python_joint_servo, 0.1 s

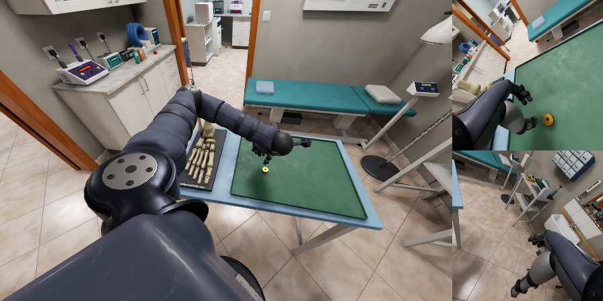R joints 40 124 -41 121 100 -46 23, 384 -493 285, 0 0 -100, 99 -17 0, 96, tips 15 -12 123, 21 106 124, 4 106 125, -13 107 122, -28 104 102. L joints 82 51 -101 115 47 -98 125, 499 285 75, 0 0 -100, -53 -85 0, 33, tips 16 -23 125, 24 -70 125, 6 -71 125, -10 -40 66, -22 -39 59. Torso joints 721. Base. Head 51 48. Camera 101 61 591, 43 52 -74, 77 -63 0
right.servo_j([0.702, 2.158, -0.721, 2.110, 1.746, -0.795, 0.402])
right.gripper.move(0.096)
right.move_thumb(0.015, -0.012, 0.123)
right.move_index(0.021, 0.106, 0.124)
right.move_middle(0.004, 0.106, 0.125)
right.move_ring(-0.013, 0.107, 0.122)
right.move_little(-0.028, 0.104, 0.102)
left.servo_j([1.425, 0.897, -1.757, 2.009, 0.826, -1.714, 2.182])
left.gripper.move(0.033)
left.move_thumb(0.016, -0.023, 0.125)
left.move_index(0.024, -0.070, 0.125)
left.move_middle(0.006, -0.071, 0.125)
left.move_ring(-0.010, -0.040, 0.066)
left.move_little(-0.022, -0.039, 0.059)
torso.move(0.721)
base.move(0.000, 0.000, 0.000)
head.move(0.884, 0.831)

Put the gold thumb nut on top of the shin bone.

right.servo_j([0.703, 2.160, -0.722, 2.114, 1.745, -0.794, 0.404])
left.servo_j([1.382, 0.817, -1.767, 1.976, 0.815, -1.734, 2.260])
left.gripper.move(0.032)
left.move_ring(-0.010, -0.040, 0.065)
left.move_little(-0.021, -0.039, 0.059)
head.move(0.882, 0.831)
